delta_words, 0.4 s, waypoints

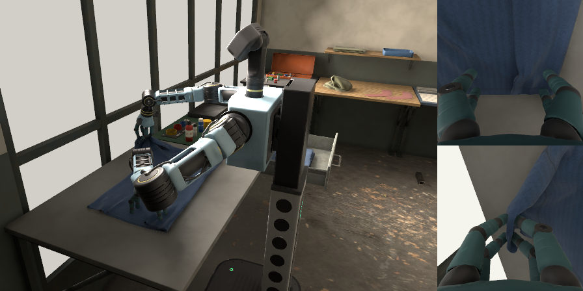R -364 655 1565, -21 97 15, 80 26 -54, 0, tips 19 -8 132, 19 8 132, -19 6 133, -19 -9 133. L -242 735 1043, 4 100 -1, 93 -4 -36, 104, tips 19 60 131, 19 -61 131, -19 -61 131, -19 60 131. Base. Camera 1512, 1 40 91, 100 -3 0

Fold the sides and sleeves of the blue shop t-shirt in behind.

R right 0 open 1t500533478i500456463m500457462r500543464 L left 22 up 11 away 8 tipaway 0 close 15t500492501i500511502m500511501r500490502 B500500500
